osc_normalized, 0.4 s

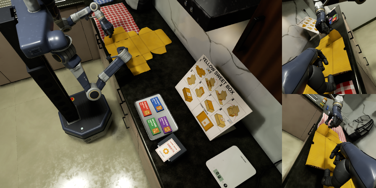R 424 -117 64, 6 23 -97, 23 94 24, 18, tips 17 23 107, 17 70 107, 6 43 74, -10 40 66, -21 39 60. L 424 133 63, 5 -23 -97, -22 95 -24, 18, tips 17 -23 107, 17 -70 108, 6 -43 75, -10 -41 66, -21 -39 60. Base. Camera 129 -1045 1067, 24 48 -84, 90 -44 0

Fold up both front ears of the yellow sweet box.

[0.028, 0.276, -0.054, 0.026, -0.014, -0.205, 0.59, 0.004, 0.007, -0.003, 0.000, 0.000, 0.000, 0.000, 0.000, 0.000, 0.000, 0.000, 0.000, 0.000, 0.000, 0.000, 0.022, -0.259, -0.056, -0.022, -0.016, 0.204, 0.59, 0.000, 0.000, 0.000, 0.000, 0.000, 0.000, 0.000, 0.000, 0.000, 0.000, 0.000, 0.000, 0.000, 0.000, 0.000, 0.000, 0.000, 0.000]
